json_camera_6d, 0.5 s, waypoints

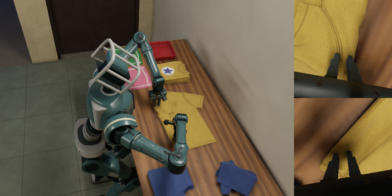R 178 262 1681, -4 71 71, 26 -68 69, 20. L 64 43 1890, -4 70 71, -96 16 -21, 18. Base. Camera 1384, 5 -70 -71
{"right": {"position": [0.178, 0.262, 1.681], "rotation": [-0.964, -0.213, 0.158, 0.263, -0.676, 0.689], "gripper": 0.020}, "left": {"position": [0.064, 0.043, 1.890], "rotation": [0.261, 0.694, -0.671, -0.964, 0.156, -0.213], "gripper": 0.018}, "base": [0.000, 0.000, 0.000]}

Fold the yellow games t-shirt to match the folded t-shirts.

{"right": {"position": [0.167, 0.265, 1.680], "rotation": [-0.964, -0.214, 0.156, 0.262, -0.675, 0.690], "gripper": 0.020}, "left": {"position": [0.056, 0.046, 1.891], "rotation": [0.261, 0.695, -0.670, -0.964, 0.155, -0.214], "gripper": 0.018}, "base": [0.000, 0.000, 0.000]}
